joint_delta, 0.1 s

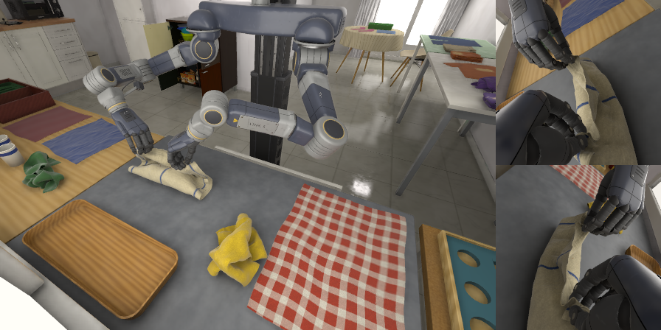R joints 61 71 -77 88 101 -80 -56, 471 -219 911, 0 0 -100, 19 98 0, 0, tips 15 47 121, 21 61 124, 4 61 124, -13 59 122, -28 61 109. L joints 23 67 -74 89 78 -70 -19, 468 -34 911, -1 0 -100, -22 97 0, 0, tips 17 -54 122, 21 -68 125, 4 -59 126, -13 -60 122, -27 -63 110. Torso joints 537. Base. Camera 880 383 1364, -69 -34 -64, -46 89 1

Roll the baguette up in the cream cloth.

R448487494414486522452500t502508497i499495499m500497499r500500500 L477486501413506526428500t500488494i499505499m501506498r500500500l500500500
